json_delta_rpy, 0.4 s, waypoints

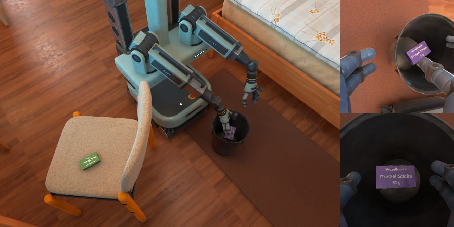R 554 78 289, 45 27 -85, 53 -85 1, 99, tips 0 -61 145, 12 54 147, -12 55 147. L 540 224 389, 39 -24 -89, -6 -97 23, 60, tips 0 39 145, 12 -38 146, -12 -38 146. Camera 929 -646 1681, -43 30 -85, 62 78 -4

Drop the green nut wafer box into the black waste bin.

{"right": {"position": {"x": 5.8, "y": -57.2, "z": 142.6}, "rotation": {"roll": -3.0, "pitch": 1.5, "yaw": 0.7}, "grip": 1.00, "thumb": {"thumb_x": 0.0, "thumb_y": -12.6, "thumb_z": 0.2}, "index": {"index_x": 0.0, "index_y": 17.8, "index_z": 0.4}, "middle": {"middle_x": 0.0, "middle_y": 17.9, "middle_z": 0.4}}, "left": {"position": {"x": 0.0, "y": -0.1, "z": 0.1}, "rotation": {"roll": 0.1, "pitch": 0.0, "yaw": 0.0}, "grip": 0.48, "thumb": {"thumb_x": 0.0, "thumb_y": 0.6, "thumb_z": 0.0}, "index": {"index_x": 0.0, "index_y": -0.2, "index_z": -0.1}, "middle": {"middle_x": 0.0, "middle_y": -0.2, "middle_z": -0.1}}}
